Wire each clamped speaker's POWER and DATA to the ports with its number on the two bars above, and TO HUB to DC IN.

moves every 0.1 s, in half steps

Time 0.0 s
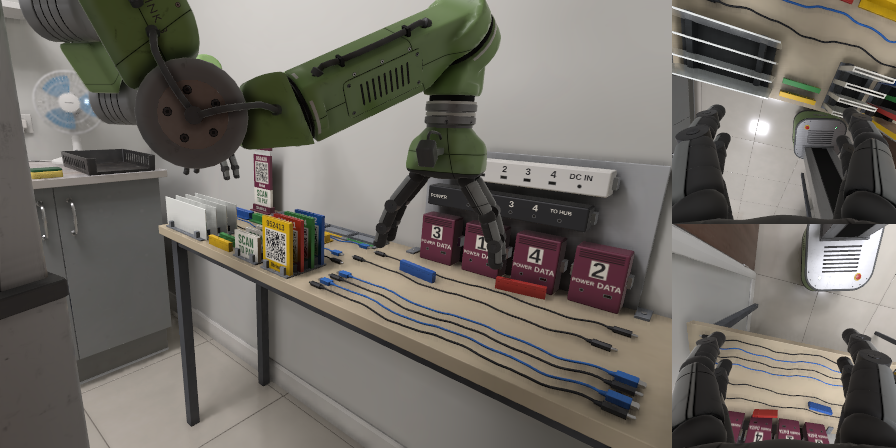C515 R538536377500600500412500548126t518426647i518574647m482574647r482426647e469497352 L418536527500600500588500452126t518574647i518426647m482426647r482574647e402491454

R500500498 L500498498
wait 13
Le500488498
hold
Le500480496
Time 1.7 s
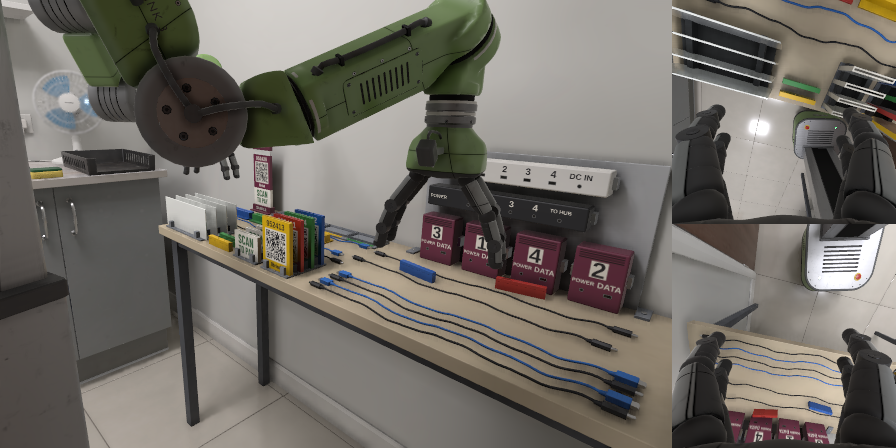C515 R538536377500600500412500548126t518426647i518574647m482574647r482426647e469496352 L418536527500600500588500452126t518574647i518426647m482426647r482574647e402490454

Le500478496
Le499470494
Le499460492
Le497448492
Le497436490
Le497424488
Le497410488
Rt500501500i500499500m500499500r500501500 Le497396486
R518500500502502498500t500505500i500495500m500495500r500505500 L495478492e494386480
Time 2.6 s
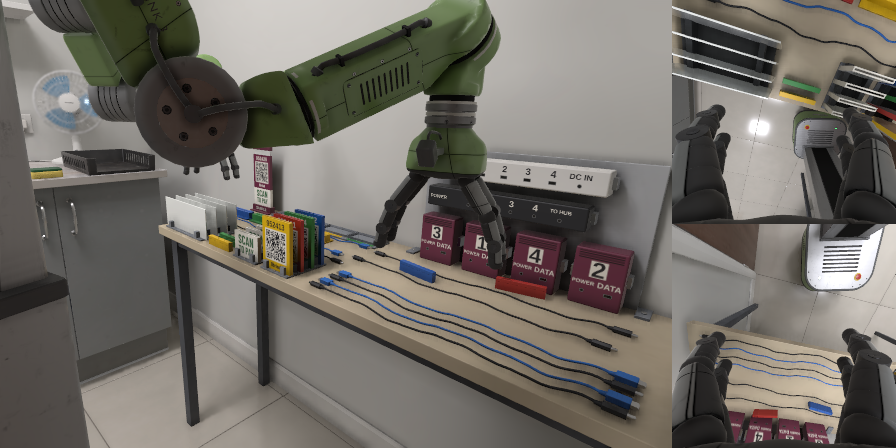C515 R538536377500600500412500548126t518426647i518573647m482573647r482427647e469496352 L418536527500600500588500452126t518574647i518426647m482426647r482574647e402490454

R545504504506504495500 L491450485e492390477
R573508508510508495500t500504500i500496500m500496500r500504500e554508517 L486422475504498500500e489408467
R593510508511512493500t500503500i500497500m500497500r500503500 L481404466504496500500e487426467
R603508503513514491500t500505501i500490502m500490502r500510502 L479392466504496500500e487412469
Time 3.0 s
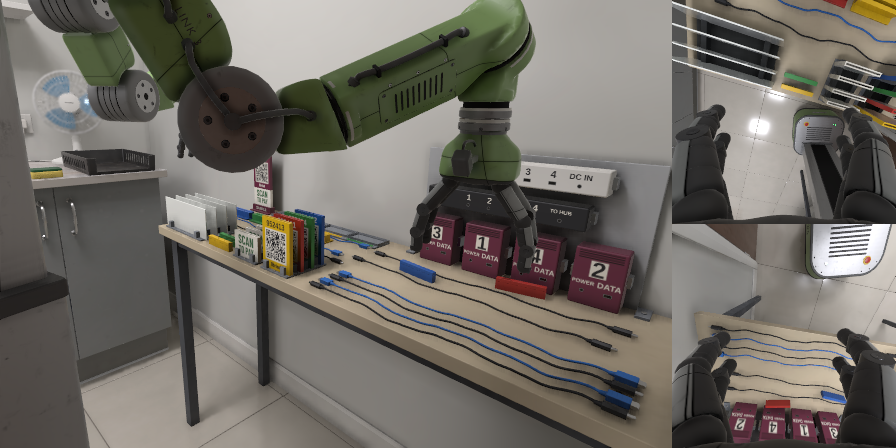C515 R552537379503600505415500553119t518432647i518567647m482567647r482433647e479498356 L416523525500600502588501453126t518574647i518426647m482426647r482574647e401490454

R606510497513514489500t500498500i500501500m500501500r500499500 L474370454496496500500
R605510489515516487500t500502501i500496501m500496501r500504501 L469338446
R603508479519518484500t500515502i500479502m500479502r500521502 L463310439494494501500
R586506470519518484500t500501499i500502499m500502499r500498499 L460300435
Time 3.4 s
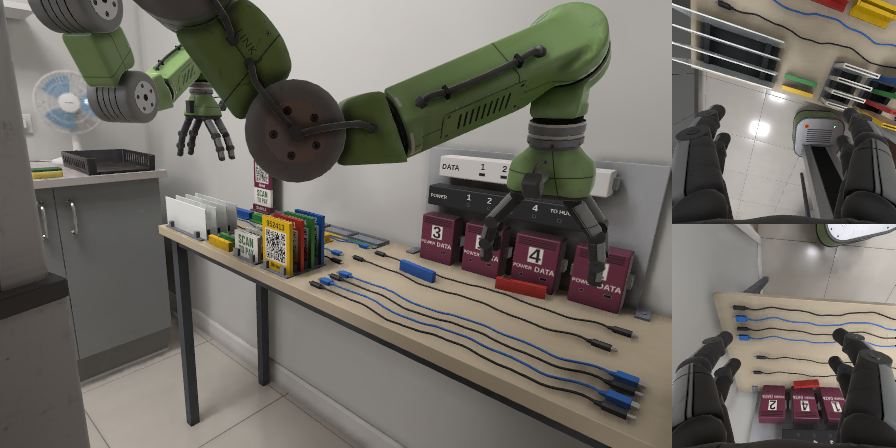C515 R575540377512598516422500562105t518438648i518559649m482559649r482441649e494500357 L416523525500600503588501453126t518574647i518426647m482426647r482574647e401490453

R567504466517518484500i500507498m500507498r500493498 L460296433
R538502475511512489500
R513500489
hold
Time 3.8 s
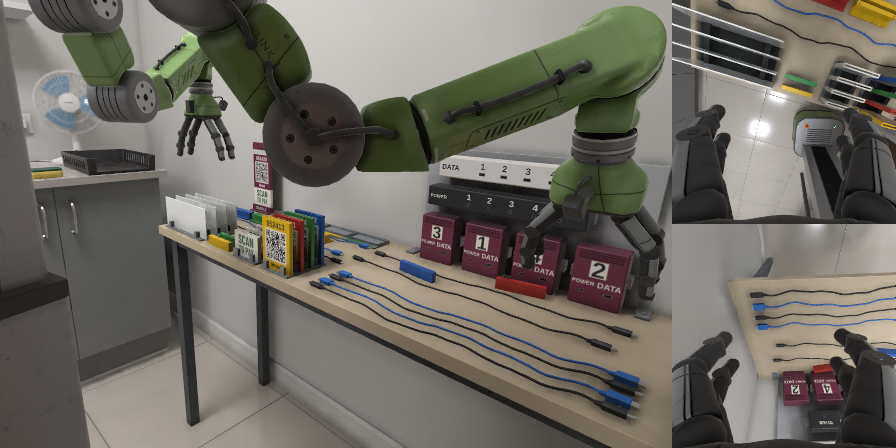C515 R585541373520595522427499569115t518434647i518565647m482565647r482435647e498501356 L416523525500600503588501453126t518574647i518426647m482426647r482574647e401490453

R498498500500500498500
hold
hold
hold
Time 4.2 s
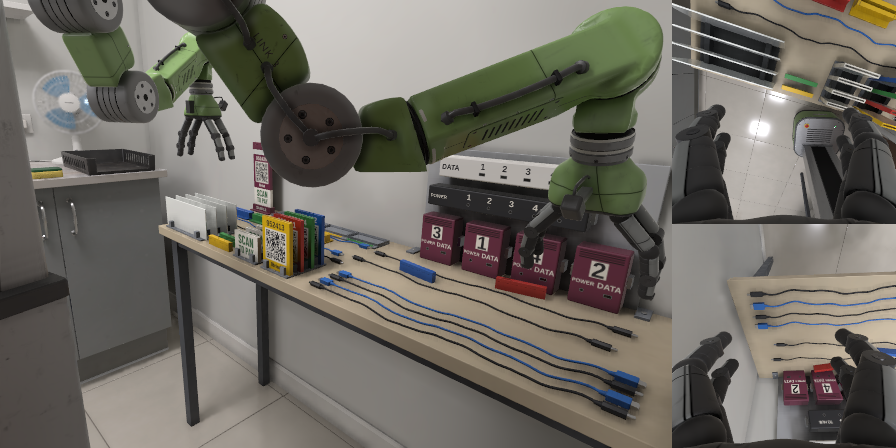C515 R585541373521595522427500569116t518434646i518566647m482566647r482435647e498501356 L416523525500600503588501453126t518574647i518426647m482426647r482574647e401490454

L498498496500500500500
hold
L498498498
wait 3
B503502500
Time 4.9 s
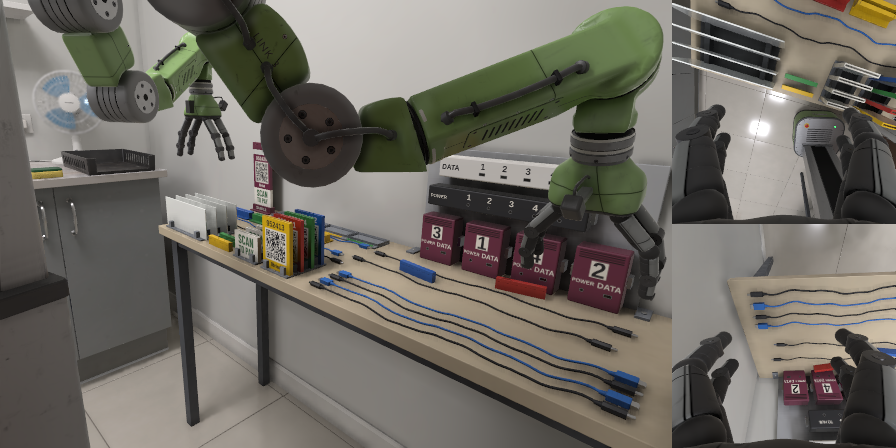C515 R585541373521595522427500569116t518434646i518566647m482566647r482434647e498501356 L416523525500600502588501453126t518574647i518426647m482426647r482574647e401490454

B510507500
B520513501
B529520501
B536525502
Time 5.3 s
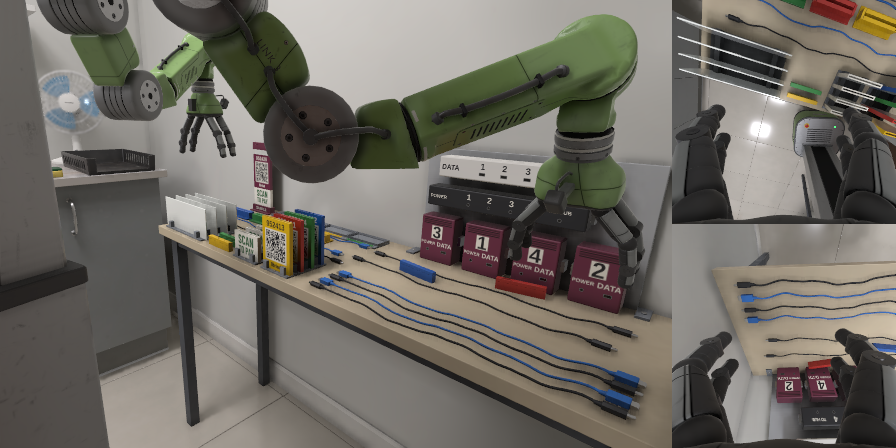C515 R584541383521595523427499569116t518434646i518566647m482566647r482434647e497501365 L415522535500600503588501453126t518574647i518426647m482426647r482574647e400490463

B543530502
B548533502
B551535502
B551535502
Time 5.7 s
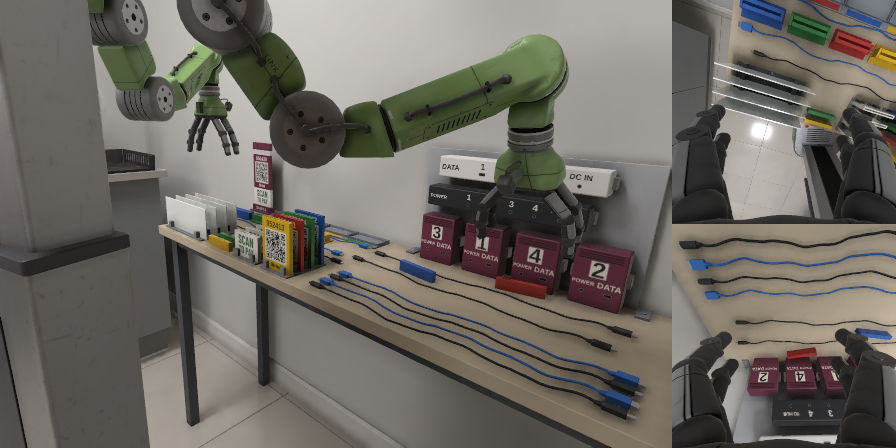C515 R581541412521595522427500568116t518434646i518566647m482566647r482434647e494501390 L411523562500600502589501454126t518574647i518426647m482426647r482574647e397490487

B550534502
B549533502
B545531502
B540528501
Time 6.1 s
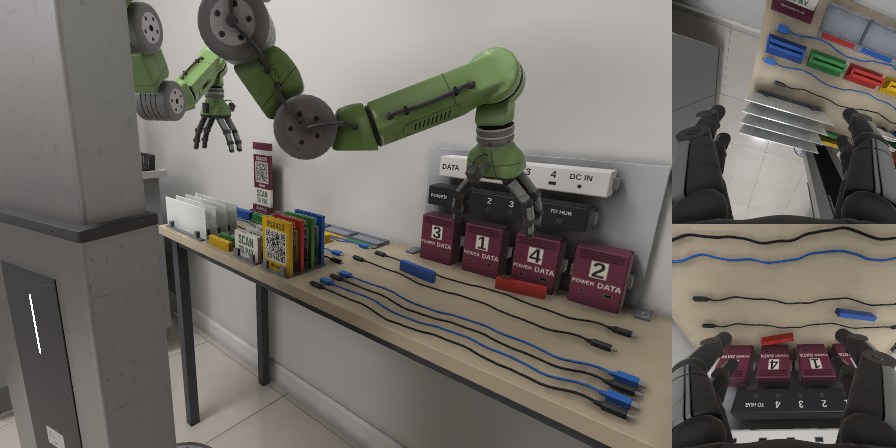C515 R579541434521595522426500568116t518434646i518566647m482566647r482434647e491501415 L408523584500600502589501455126t518574647i518426647m482426647r482574647e394490512

B533523501
B525517501
B516511501
B507505500
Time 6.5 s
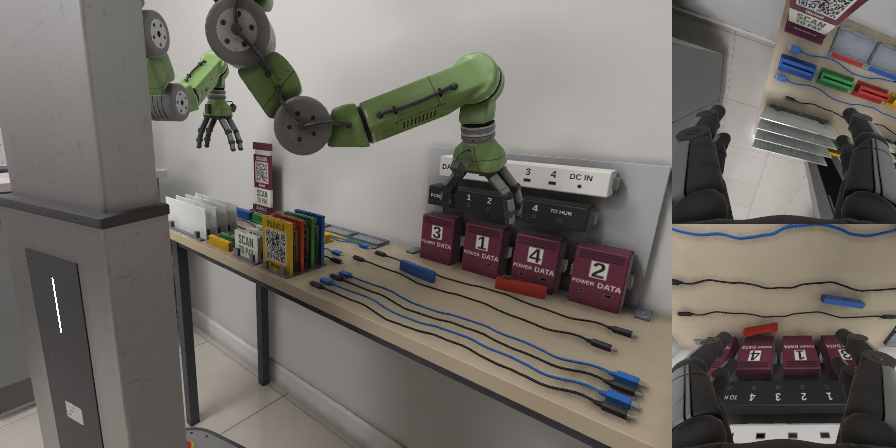C515 R577540449521595522426500568116t518434646i518566647m482566647r482434647e489501430 L405524598500600502589501455126t518574647i518426647m482426647r482574647e392490525

hold
hold
hold
hold
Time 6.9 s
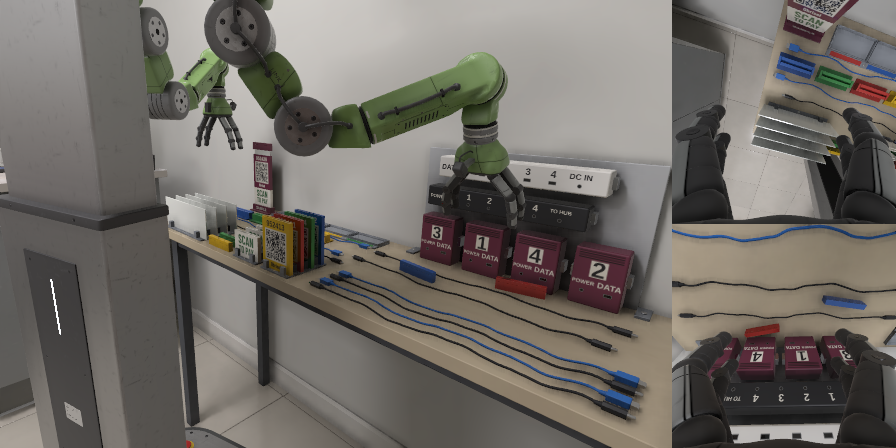C515 R577541447521595523426500568116t518434646i518566647m482566647r482434647e489501430 L405523596500600503589501455126t518574647i518426647m482426647r482574647e392490526

hold
hold
hold
hold
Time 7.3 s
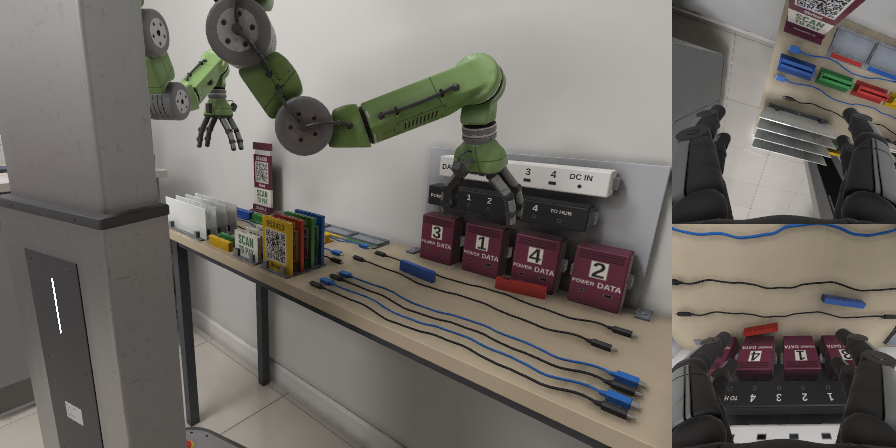C515 R577541449521595522426500567116t518434646i518566647m482566647r482434647e490501430 L405523598500600502589501455126t518574647i518426647m482426647r482574647e392490526

hold
R522500496494496505500
R546504500489490509500
R569510504483486514500
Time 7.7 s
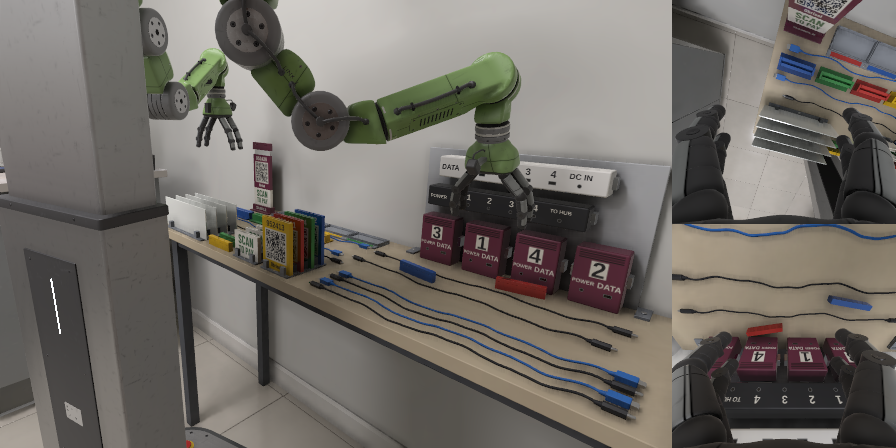C515 R583542448515597518423500564116t518434646i518566647m482566647r482434647e497499431 L405523597500600502589501455126t518574647i518426647m482426647r482574647e392490526

R579516503481484514500
R576514501481484514500
R566512498483486512500
R548506498487490507500
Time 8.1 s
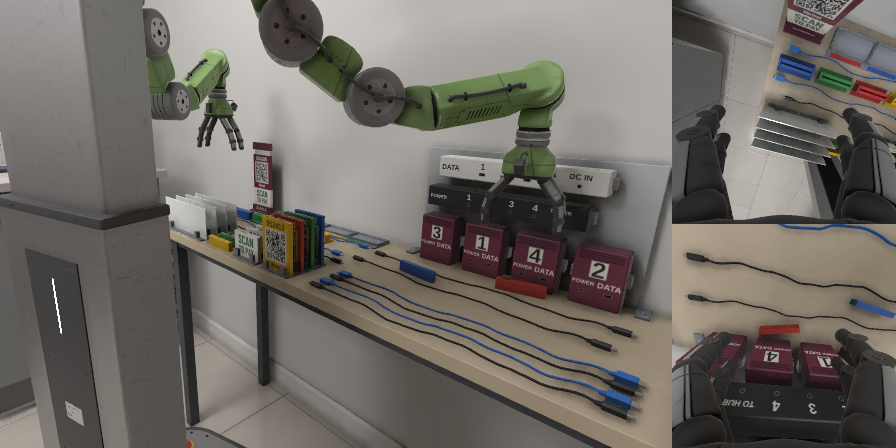C515 R599545449503600506416500555116t518434646i518566647m482566647r482434647e518489435 L406523598500600502589501455126t518574647i518426647m482426647r482574647e392490526

R530502499490494505500
R514498499
hold
hold
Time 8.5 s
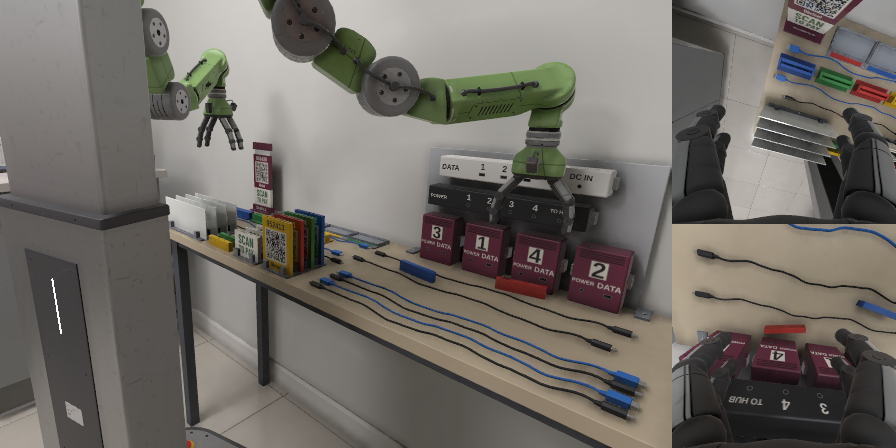C515 R602545449502600503415500553116t518434646i518566647m482566647r482434647e524484436 L406523597500600502589501455126t518574647i518426647m482426647r482574647e392490526

hold
hold
hold
R498500498
R496502498
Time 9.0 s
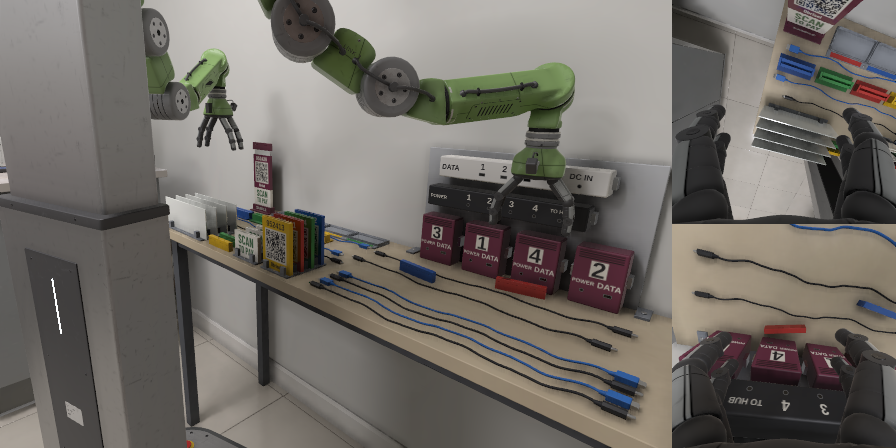C515 R602546449502600503416500553116t518434646i518566647m482566647r482434647e524484436 L406523597500600502589501455126t518574647i518426647m482426647r482574647e392490526

hold
hold
hold
R498502498 L498500498
R498512498e502512502 L498510498e500512502
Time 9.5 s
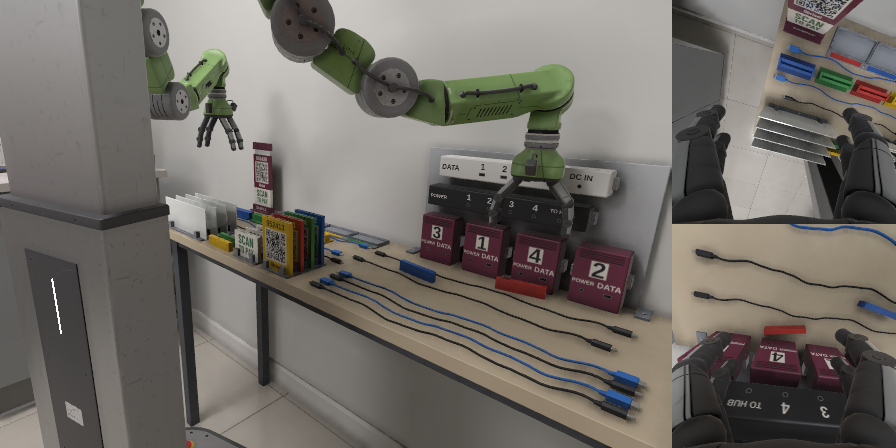C515 R602547448502600503416500554116t518434646i518566647m482566647r482434647e524485436 L406523597500600503589501455126t518574647i518426647m482426647r482574647e392490526

R498524500e502528502 L498526498e500526502
R498538500e502538502 L498540498e500538502
R498548500e502540502 L498550500e500544500
R496552498e500544502 L498552498e500546500
